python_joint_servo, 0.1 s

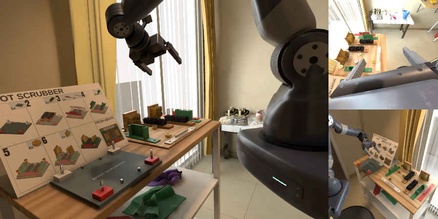R joints 29 30 91 -53 86 -74, 300 -334 319, -60 -58 -55, -78 56 28, 110. Torso joints 536. Base. Camera 434 384 314, -17 -96 -20, -98 19 -6
arm.servo_j([0.511, 0.522, 1.594, -0.926, 1.493, -1.298])
arm.gripper.move(0.110)
torso.move(0.536)
base.move(0.000, 0.000, 0.000)

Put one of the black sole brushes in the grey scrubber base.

arm.servo_j([0.512, 0.523, 1.594, -0.926, 1.492, -1.299])
base.move(-0.016, -0.042, -0.039)
